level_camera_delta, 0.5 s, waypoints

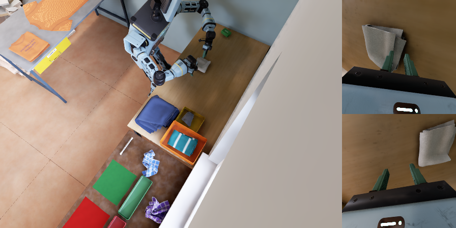R 160 1619 1101, 18 98 12, 48 -20 86, 56. L 279 1679 1330, -20 88 -42, 52 46 72, 29. Base. Camera 1725, -3 92 39, 100 3 0

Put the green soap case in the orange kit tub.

R500500500500500499500 L515458521513499491505 B500500500
